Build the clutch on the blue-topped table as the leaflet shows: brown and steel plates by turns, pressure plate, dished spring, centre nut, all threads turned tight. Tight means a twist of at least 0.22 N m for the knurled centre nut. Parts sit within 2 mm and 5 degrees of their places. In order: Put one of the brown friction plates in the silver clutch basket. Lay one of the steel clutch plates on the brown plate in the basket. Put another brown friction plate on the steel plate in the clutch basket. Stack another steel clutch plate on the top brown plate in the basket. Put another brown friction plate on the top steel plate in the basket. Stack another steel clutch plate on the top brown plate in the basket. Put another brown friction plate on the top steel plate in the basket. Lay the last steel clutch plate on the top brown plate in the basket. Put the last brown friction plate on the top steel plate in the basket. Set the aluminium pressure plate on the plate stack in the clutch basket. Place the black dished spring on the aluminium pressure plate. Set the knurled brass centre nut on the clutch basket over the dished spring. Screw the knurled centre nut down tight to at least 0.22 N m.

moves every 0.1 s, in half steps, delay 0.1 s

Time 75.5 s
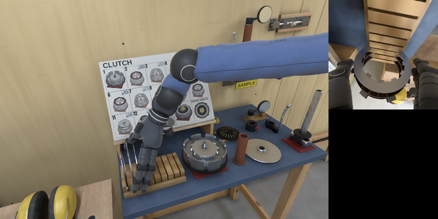C530 R466611359449585490533509406152t500408677i515590678m485591678e617527348

hold
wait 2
R498496498
R498494498
hold
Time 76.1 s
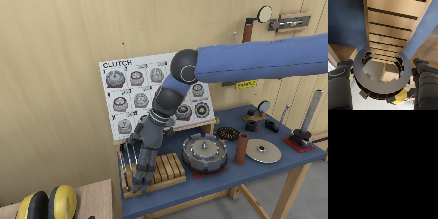C530 R466611359449585490533509406152t500408677i515590678m485591678e617527349

hold
R500498498
hold
Rt500493496i500508496m500503497
Rt500507503m500488504
Rt500515506
Rt500515506m500488504
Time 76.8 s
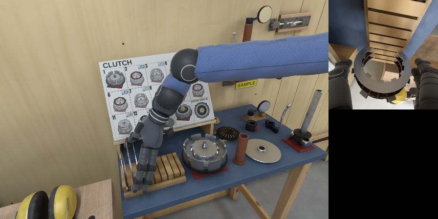C530 R466611359449585490533509406152t500406675i515596676m485589678e617526349

Rt500515505m500488503
Rt500515504m500487503
Rt500515504m500487503
Rt500515504
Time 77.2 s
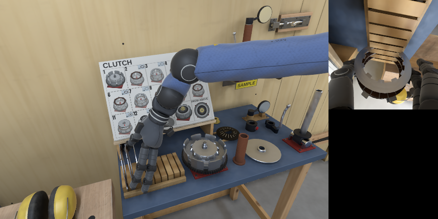C530 R466611359449585490533509406144t500421682i515598675m485578682e617526349

Rt500515504
Rt500516504
hold
hold
R501498496
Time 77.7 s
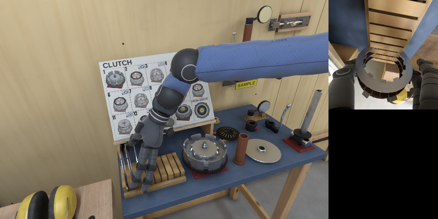C530 R466611360449585491533510406143t500423683i515598675m485579682e617526349

R503494497
R503490497498498502500
R501486496
R501480494499498506500
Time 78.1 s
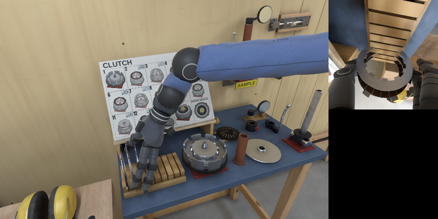C530 R466610359448585490533509406142t500425683i515598675m485581681e619526349

R502470492498498508500
R502458492
R500444492500500502500
R499422487
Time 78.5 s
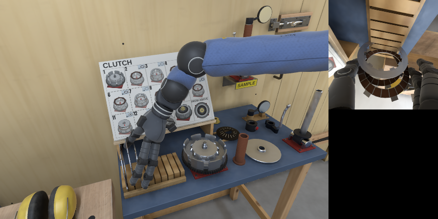C530 R467603358445583489533510406142t500425683i515598675m485582681e622526349

R502402484
R502380482e504436493
R504370481500498500500e498428489
R508368481505494497500e497416485
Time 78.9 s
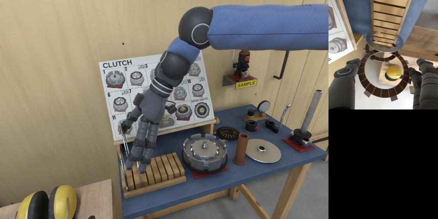C530 R467583356445583489533510406142t500425684i515598674m485582681e623516348

R518382486512488491500
R533426497531472480500
R550478507548458470500
R560504516557452464500
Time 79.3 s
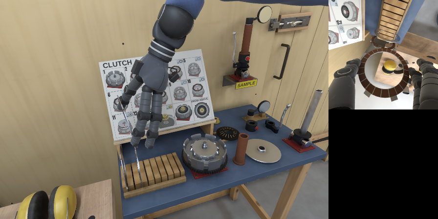C530 R475564355456590498551523417142t500425684i515598674m485582681e621491342

R563512519560450462500
R566512517560450462500
R566514517558450462500
R566514515558452462500e486434464
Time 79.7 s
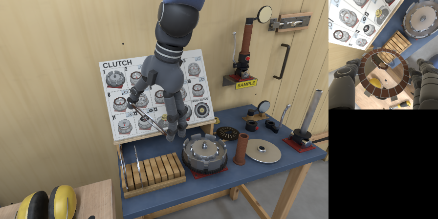C530 R487566359472594521579535449142t500425684i515598674m485582681e619478337

R568520516560450462500e491440467
R574532519559452464500
R583548523557454466500
R593570525553458467500
